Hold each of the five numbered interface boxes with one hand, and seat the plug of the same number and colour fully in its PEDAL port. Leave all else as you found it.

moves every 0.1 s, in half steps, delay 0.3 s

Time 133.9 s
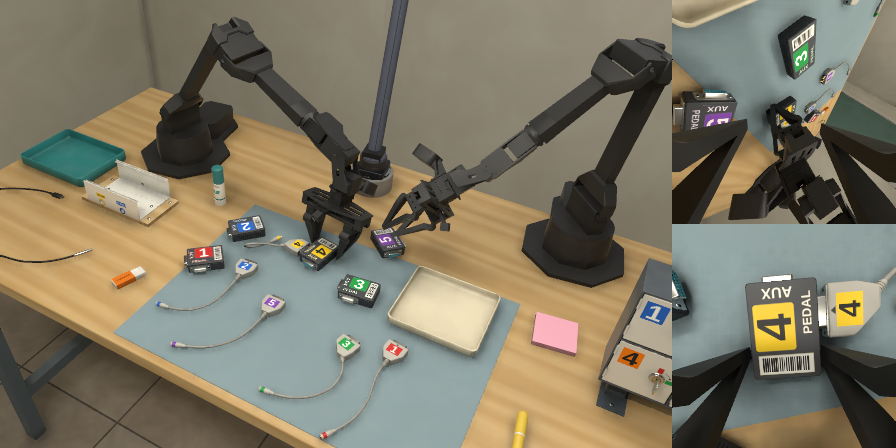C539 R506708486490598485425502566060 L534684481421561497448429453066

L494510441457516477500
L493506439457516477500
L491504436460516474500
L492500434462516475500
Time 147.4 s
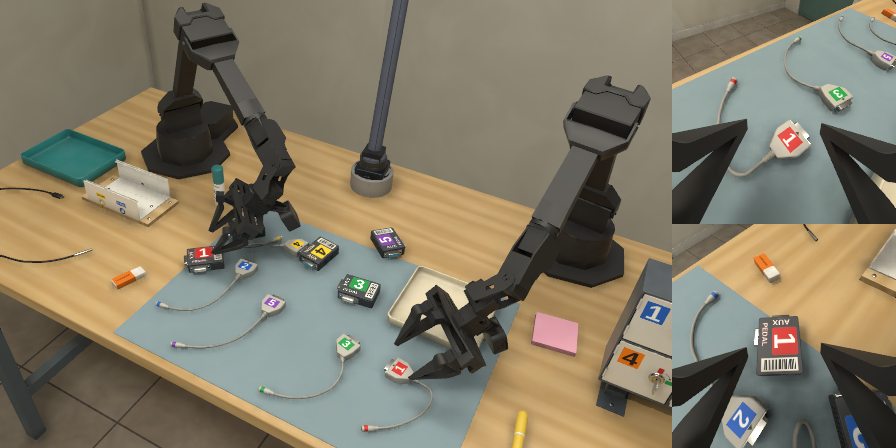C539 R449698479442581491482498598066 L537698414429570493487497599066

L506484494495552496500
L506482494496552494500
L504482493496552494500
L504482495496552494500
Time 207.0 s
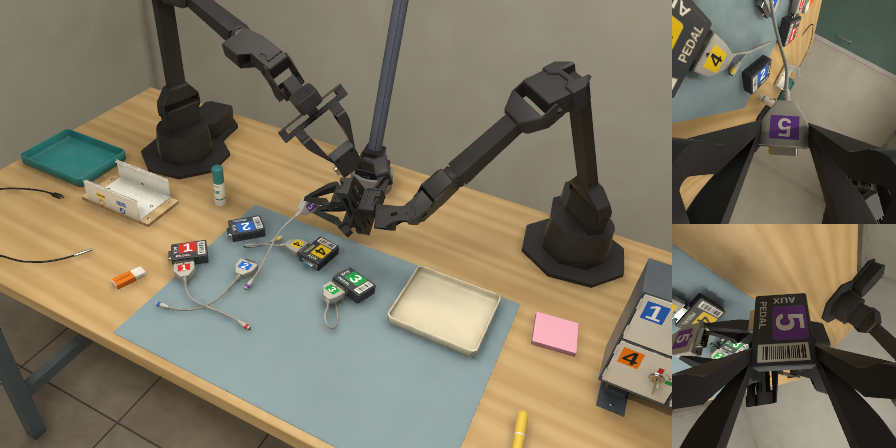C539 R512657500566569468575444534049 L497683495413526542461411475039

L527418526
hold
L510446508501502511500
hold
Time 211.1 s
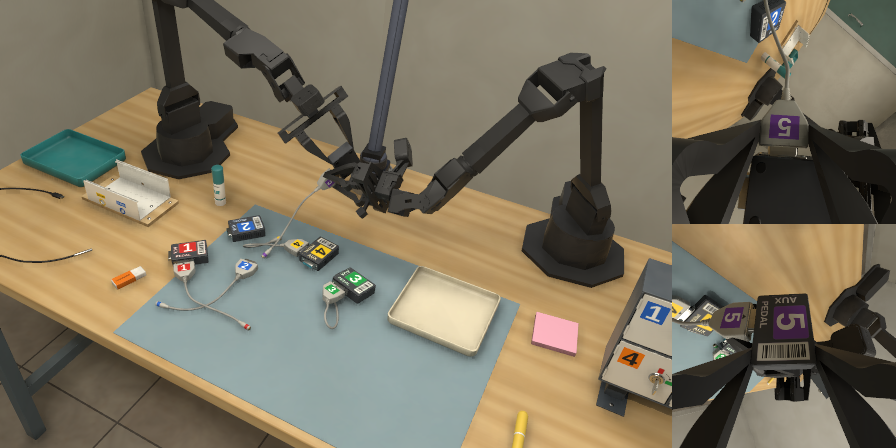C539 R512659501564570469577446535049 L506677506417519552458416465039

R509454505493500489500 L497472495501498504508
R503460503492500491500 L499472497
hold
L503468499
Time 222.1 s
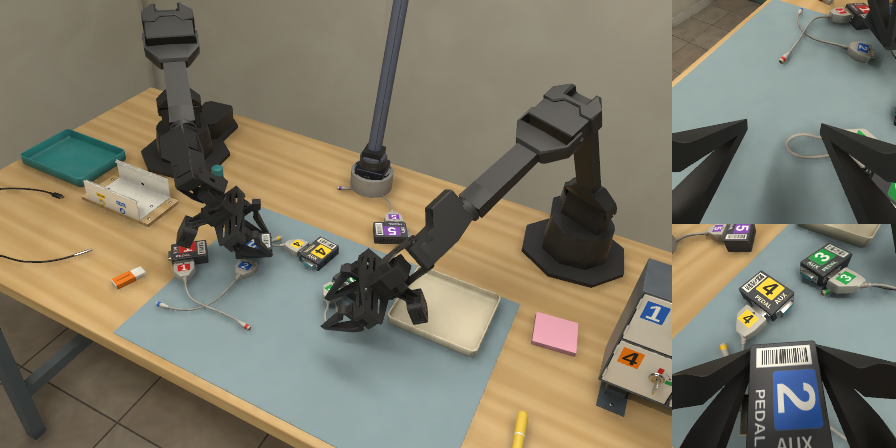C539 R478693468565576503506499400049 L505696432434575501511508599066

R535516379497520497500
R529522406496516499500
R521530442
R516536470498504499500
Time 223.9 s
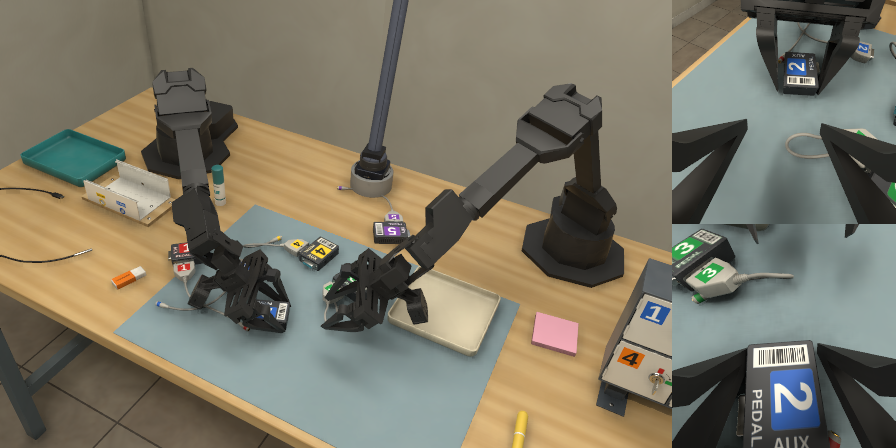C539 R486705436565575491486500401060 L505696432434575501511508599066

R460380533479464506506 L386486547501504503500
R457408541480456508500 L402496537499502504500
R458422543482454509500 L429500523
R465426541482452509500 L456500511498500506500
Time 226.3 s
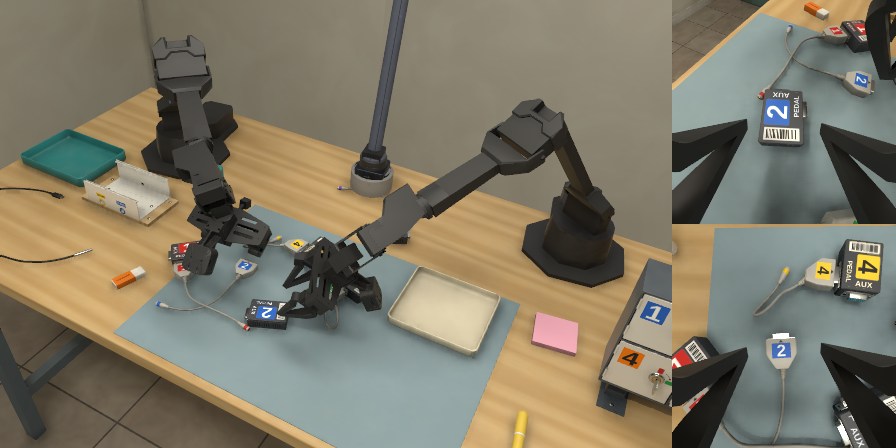C539 R467694468524590536589495455066 L486697440433574502511508599066

R504524508499498497500 L494522500
R503538511 L490534499497500503500
R502544513501500498500 L486536498
R503544511 L485528499
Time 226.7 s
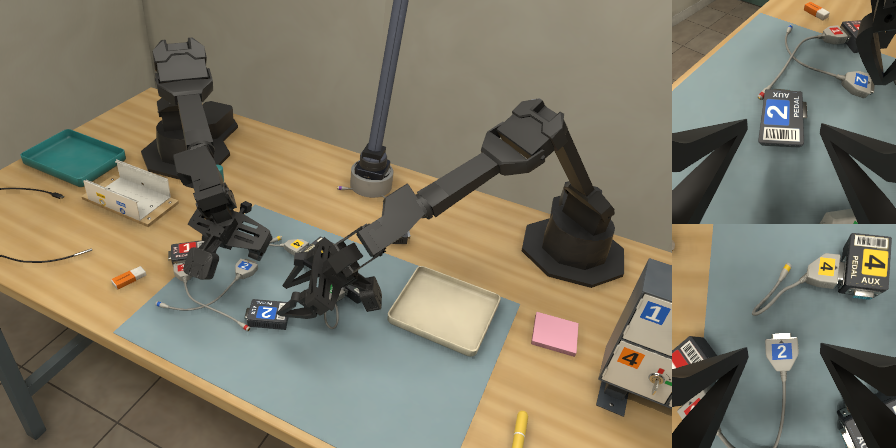C539 R467695469523590537589496455061 L486697440433574502511508599066

R504540508 L485516501499500504460
R504528506 L485500499498500506460
R503518503 L488490498498500506460
R504508501 L490486499498500506460
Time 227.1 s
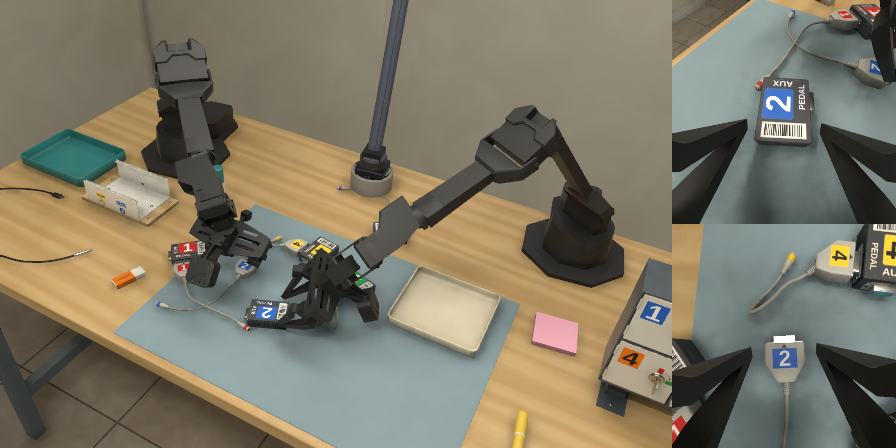C539 R467702470523590538589495456058 L485705440433575501511508599066

L490486499499500504490
L490486499499500504490
R504498499498500499460 L490486497499500504490
R504498499498500499460
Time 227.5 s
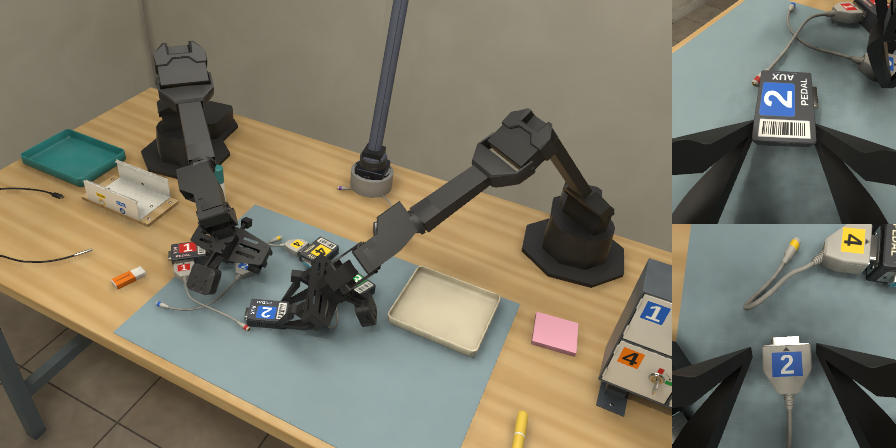C539 R467706471523590538589496455058 L484707440433574502511508599049

R502498501498500499460
R502498501498498499460
R502498501498498499490
R502498501498498499490
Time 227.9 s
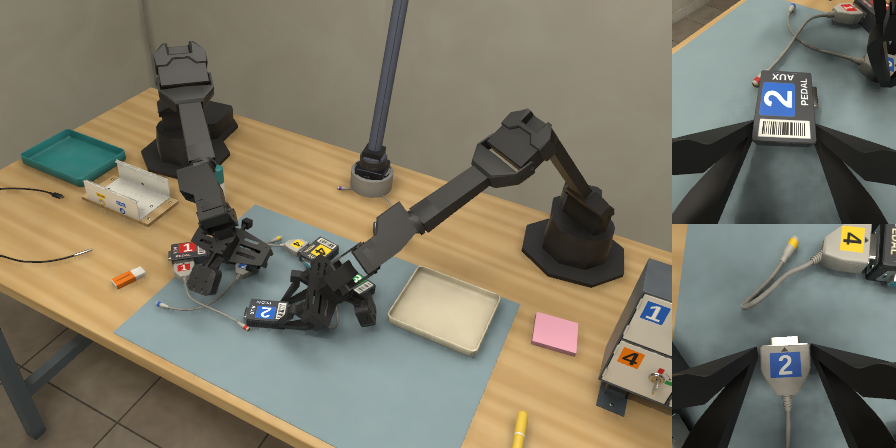C539 R467707471524590538589495455043 L484707440433574502511508599049

R502498501498498499490
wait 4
R501454498494500498500 L489440496498500508500
R501416496491502495500 L487400496496500511500
R509392497492512493500 L494370498495498515500
R520376496490522492500 L502348501493494521500
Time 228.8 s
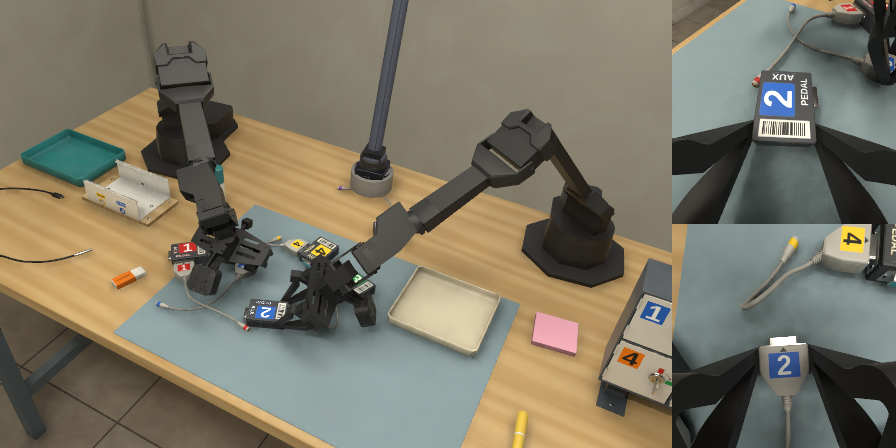C539 R467707471524590538589495455039 L484707440433574502511508599049

R530386497492534491500 L523348512491486529500
R538404500497542491500 L548374522491478533500
R543414504499548489500 L568400531489468534500
R546418502499550489500 L580416532488460532500
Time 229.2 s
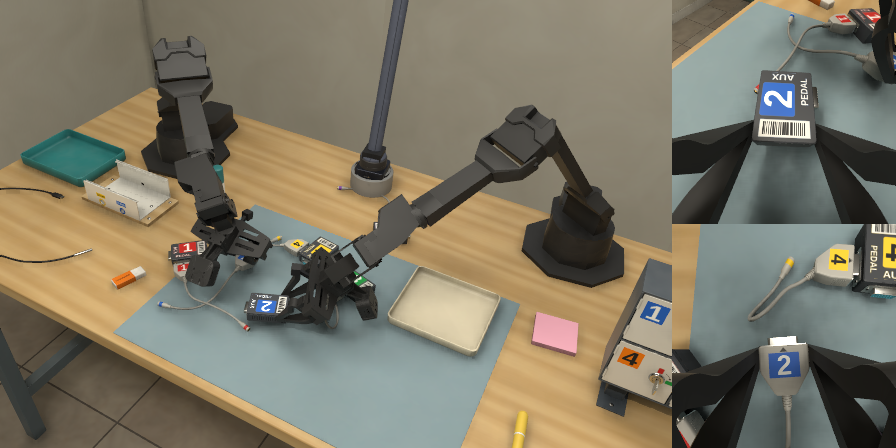C539 R468700472526589537587495451039 L485700440432573501510508599049

R546416500497550489500 L588422533486452525500
R546414500497550489500 L589424536485450520500
R544414500498550487500 L589418536487448513500
R544414500498550487500 L587416537487450506500
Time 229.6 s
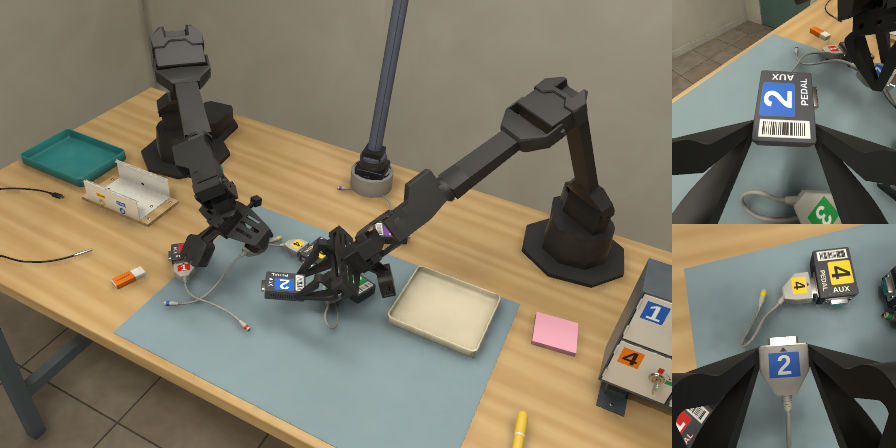C539 R473692472537587533572496431039 L494691444424565489496512599049

R544414500500552487500 L587414537492448499500
R544412500500552487500 L581412541497446497500
R546414500500552487500 L573404541501448496500
R546416500498550487500 L565398540504450493500
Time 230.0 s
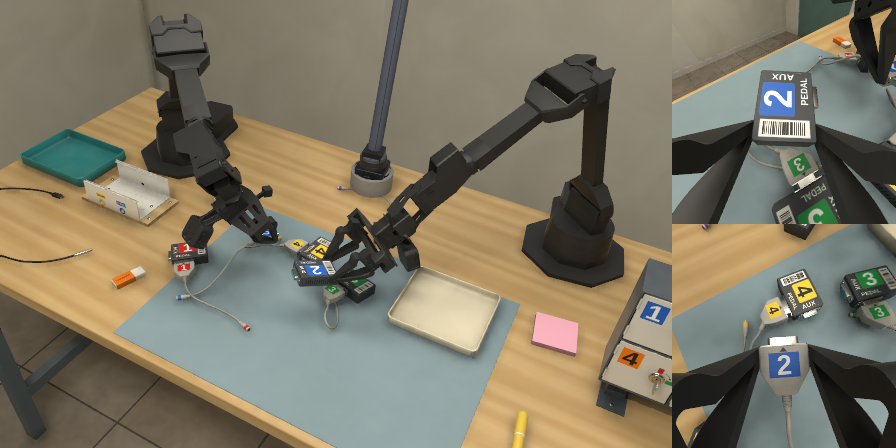C539 R479686473548584525550498413039 L507686449428559465471520593049

R544416500497550489500 L556392541507452492500
R542416501500550487500 L544386544509454490500
R541414503500550487500 L531392548513456487500
R541414505500550487500 L517402550514458483500
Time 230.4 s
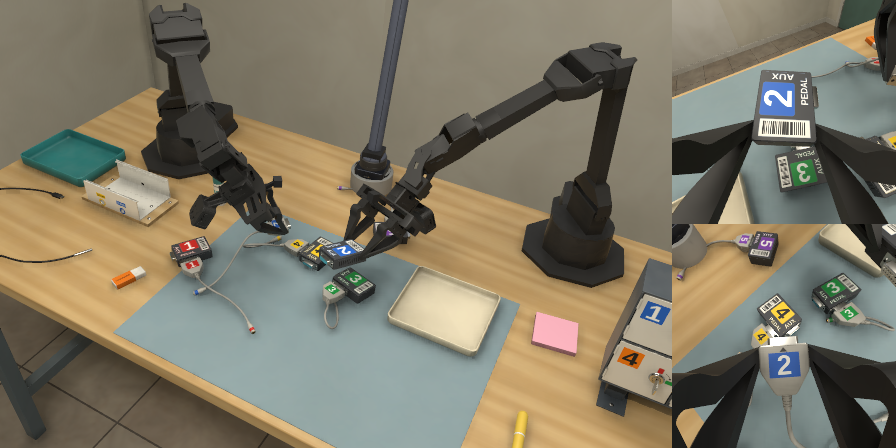C539 R485680473556581514523501403039 L519678455445563445447524581049

R539416504498550487500 L507408551514460482500
R538416506498550487500 L498426550516462478500
R536418506498550487500 L496444543515470480500
R536418506500550487500 L497456535511478487500
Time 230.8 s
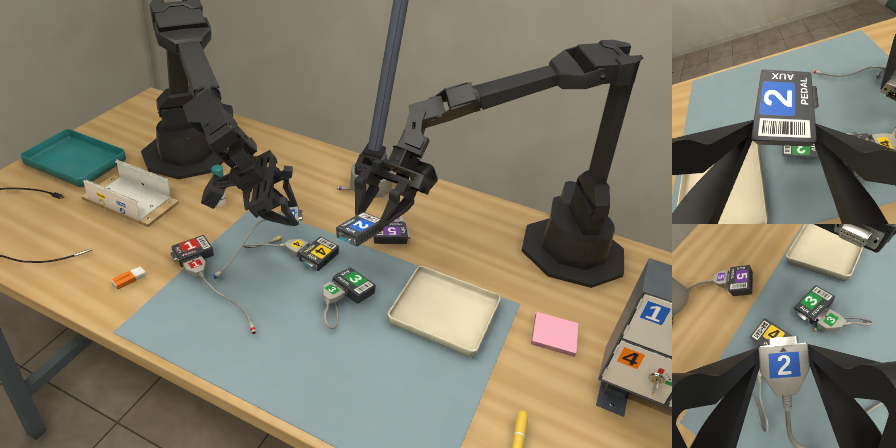C539 R491674472561579502495506400039 L525665461467571438431527567049

R535420503498550487500 L496468524506488494500
R535426501498548487500
R541442490499538489500 L496482507502498501500
R548460482501528492500
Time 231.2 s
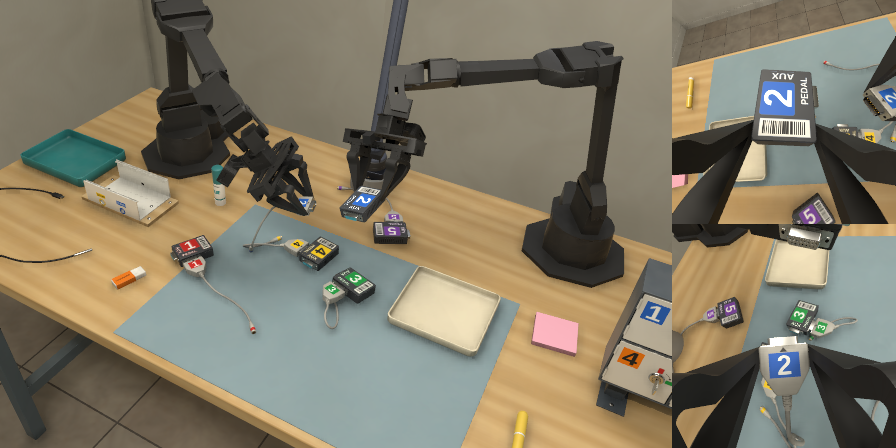C539 R497668473562577488468512406039 L526657467487578439423531556049

R545464479498516493500
R540476480499508497500
hold
hold
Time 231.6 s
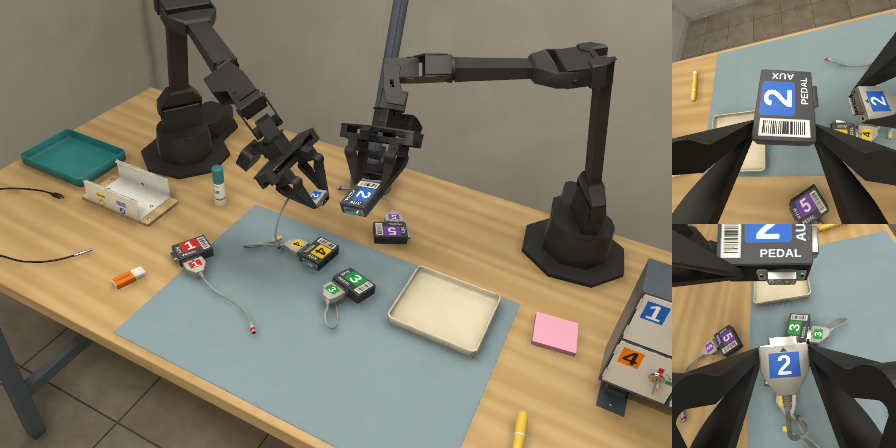C539 R502663472561576477447517417039 L525655469490579440422532555049

hold
hold
hold
hold
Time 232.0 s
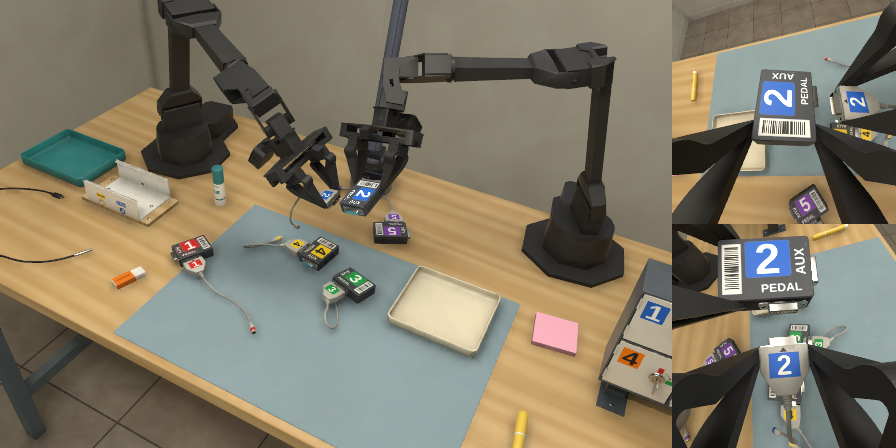C539 R506662469560576475444517419039 L525655469490579440422531555049

hold
L498488499
hold
hold
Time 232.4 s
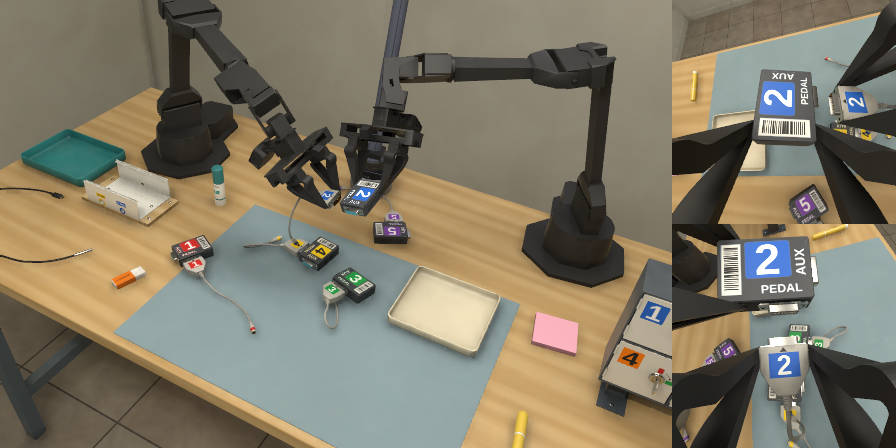C539 R507662469560576475444517419039 L525655469490579440422531555049

hold
hold
hold
hold
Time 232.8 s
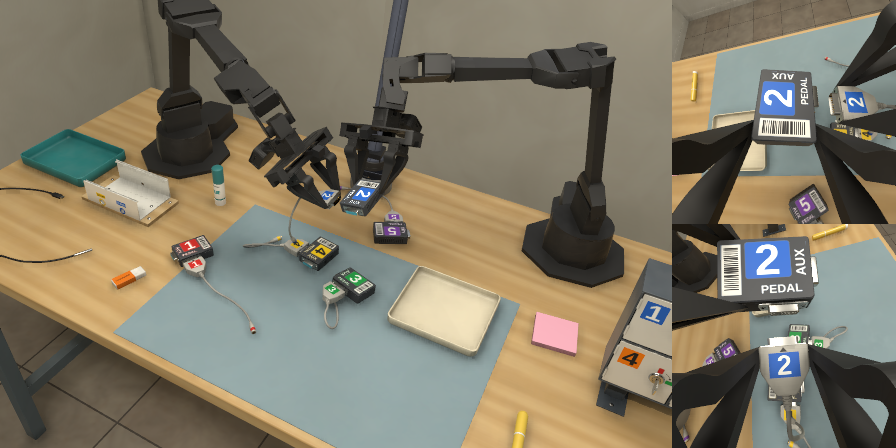C539 R507662469560576475444517419039 L525655469490579440422531555049

hold
hold
hold
R508480494497500495500
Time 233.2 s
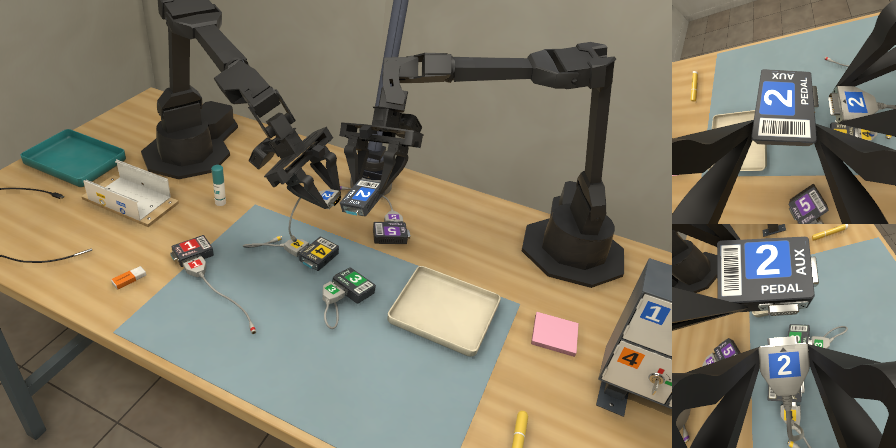C539 R507662469560576475444517419039 L525655469490579440422531555049

R510476489498498493500
R511470487
R509468484498498493500
R507468485
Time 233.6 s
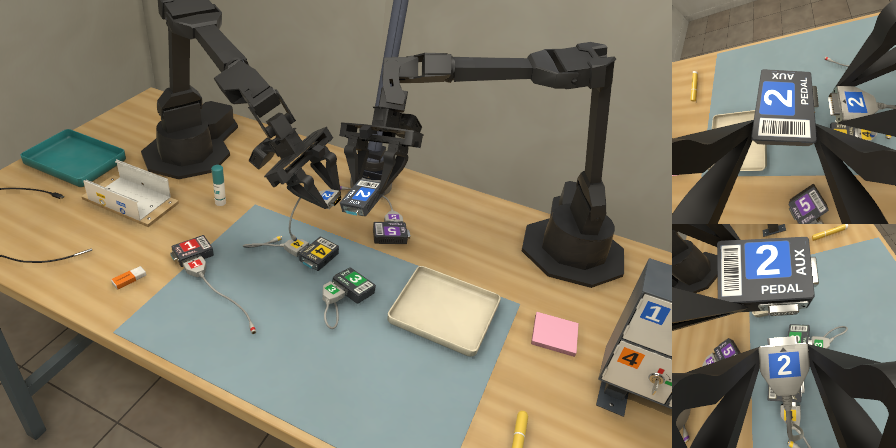C539 R507662469560576475444517419039 L525655469490579440422531555049

R506472487498500493500
R506476489
hold
hold
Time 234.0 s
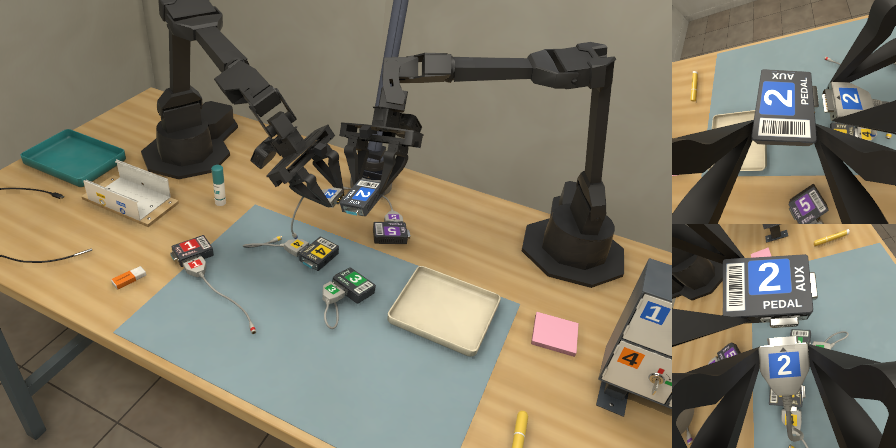C539 R508660468562574476446519418039 L525655469490579440422531555049

hold
hold
hold
hold
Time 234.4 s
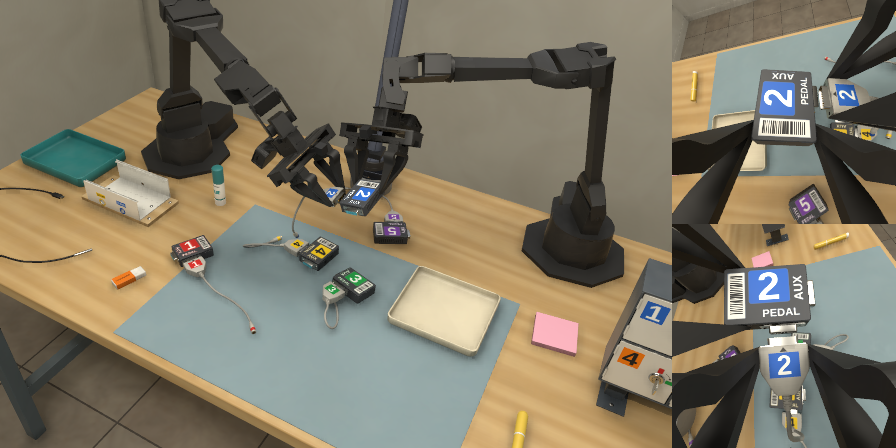C539 R509659467563574476446520418039 L525655469490579440422531555049

hold
R504482495499500497500
R508482494
R511482493501500498500
hold
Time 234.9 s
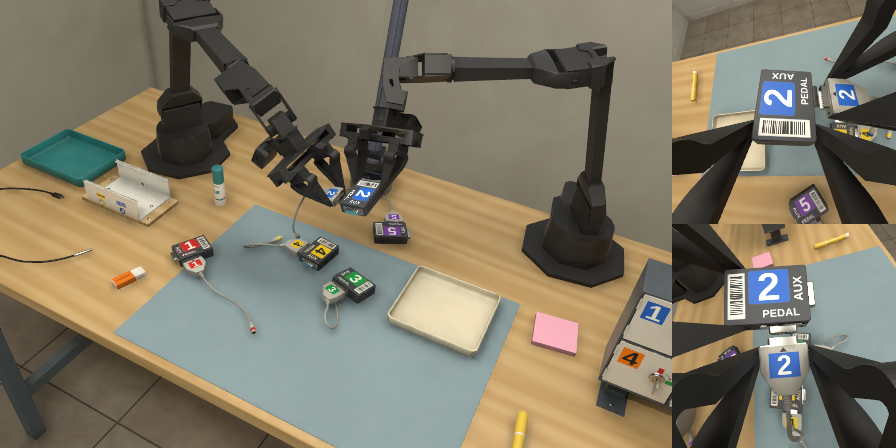C539 R509659467563574476446520418039 L525655469490579440422531555049

R509484497
R507484498498500499500
hold
hold
